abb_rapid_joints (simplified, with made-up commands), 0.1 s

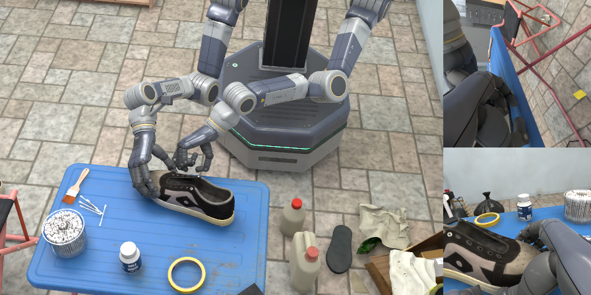R joints 21 44 10 76 38 -69 7, 669 -331 491, 44 59 -67, 88 -41 22, 74, tips 16 2 124, 21 90 125, 4 90 125, -12 88 121, -27 88 109. L joints -29 69 -42 42 32 -50 -44, 606 -270 453, 64 1 -77, -2 100 0, 8, tips 17 -31 106, 18 -64 108, 6 -43 74, -10 -40 66, -22 -39 60. Torso joints 45. Camera 1400 -169 1518, -64 -2 -77, -7 100 3
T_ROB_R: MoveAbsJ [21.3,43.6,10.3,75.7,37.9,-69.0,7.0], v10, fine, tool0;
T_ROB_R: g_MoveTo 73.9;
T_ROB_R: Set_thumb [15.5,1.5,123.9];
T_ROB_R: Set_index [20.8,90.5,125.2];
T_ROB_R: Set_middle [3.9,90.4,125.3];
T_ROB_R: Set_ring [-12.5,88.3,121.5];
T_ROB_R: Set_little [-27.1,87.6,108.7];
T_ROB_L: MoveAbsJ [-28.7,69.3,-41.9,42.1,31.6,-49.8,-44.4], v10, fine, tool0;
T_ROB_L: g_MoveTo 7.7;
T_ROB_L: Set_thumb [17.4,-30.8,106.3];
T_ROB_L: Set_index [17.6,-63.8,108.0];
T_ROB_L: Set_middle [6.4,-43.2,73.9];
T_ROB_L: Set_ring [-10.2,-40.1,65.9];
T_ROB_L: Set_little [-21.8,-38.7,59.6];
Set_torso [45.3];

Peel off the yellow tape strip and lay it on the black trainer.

T_ROB_R: g_MoveTo 58.8;
T_ROB_R: Set_thumb [15.7,15.3,124.2];
T_ROB_R: Set_index [20.8,82.5,125.1];
T_ROB_R: Set_middle [3.7,86.7,124.6];
T_ROB_R: Set_ring [-12.5,85.5,121.5];
T_ROB_L: g_MoveTo 8.0;
T_ROB_L: Set_thumb [17.4,-30.2,107.1];
T_ROB_L: Set_index [17.3,-63.9,108.5];
T_ROB_L: Set_middle [6.4,-43.2,74.0];
T_ROB_L: Set_ring [-10.3,-40.0,65.9];
T_ROB_L: Set_little [-21.5,-38.6,59.5];
